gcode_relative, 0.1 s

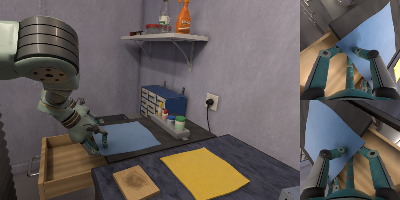R 535 -78 155, 59 0 -81, -81 -1 -59, 15, tips 0 -15 147, 13 8 147, -13 8 147. L 537 79 155, 59 2 -81, 81 -1 59, 21, tips 0 14 147, 17 -11 148, -18 -11 147. Base. Camera 405 -667 529, 46 84 -28, 88 -47 7

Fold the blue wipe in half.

T1 G91 G1 X-0.8 Y-0.1 Z1.0 A0.0 B0.0 C0.0 S4.1
T1 M100 (thumb) 0.0 1.4 -0.2
T1 M100 (index) -1.0 -0.8 0.2
T2 G91 G1 X-0.8 Y0.2 Z0.7 A0.0 B0.0 C0.0 S8.3
T2 M100 (thumb) 0.0 -1.7 -0.3
T2 M100 (index) -1.3 0.6 -0.1
